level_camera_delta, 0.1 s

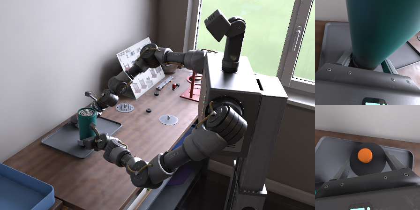R -343 999 1621, -73 68 1, 2 0 100, 94. L -275 1003 1449, -57 42 70, 78 0 63, 75. Base. Camera 1034, 3 48 88, 100 -7 0

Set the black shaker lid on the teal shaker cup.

R504460489499500500492 L500501500500500500490 B500500500
